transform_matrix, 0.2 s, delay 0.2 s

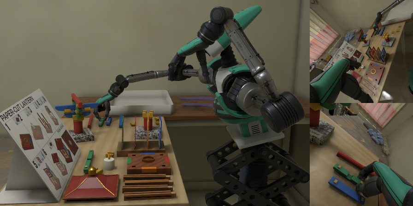R 703 -277 26, 1 -1 -100, 100 5 1, 11, tips 15 35 124, 23 60 126, 7 60 125, -10 40 59, -21 39 54. L 298 369 335, 0 -1 -100, -86 50 0, 96, tips 15 12 123, 21 -106 124, 4 -106 125, -13 -107 122, -28 -104 102. Base. Camera 392 1473 498, 2 -98 -22, -100 -2 0
right matrix: -0.046 0.999 0.012 0.703 0.999 0.046 -0.007 -0.277 -0.008 0.011 -1.000 0.026; gripper: 0.011; thumb: 0.015 0.035 0.124; index: 0.023 0.060 0.126; middle: 0.007 0.060 0.125; ring: -0.010 0.040 0.059; little: -0.021 0.039 0.054
left matrix: -0.502 -0.865 0.001 0.298 -0.865 0.502 -0.006 0.369 0.005 -0.004 -1.000 0.335; gripper: 0.096; thumb: 0.015 0.012 0.123; index: 0.021 -0.106 0.124; middle: 0.004 -0.106 0.125; ring: -0.013 -0.107 0.122; little: -0.028 -0.104 0.102
base: 0.000 0.000 0.000

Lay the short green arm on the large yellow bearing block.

right matrix: -0.047 0.999 0.012 0.703 0.999 0.047 -0.008 -0.276 -0.008 0.011 -1.000 0.033; gripper: 0.000; thumb: 0.017 0.054 0.118; index: 0.022 0.051 0.122; middle: 0.006 0.051 0.121; ring: -0.010 0.038 0.059
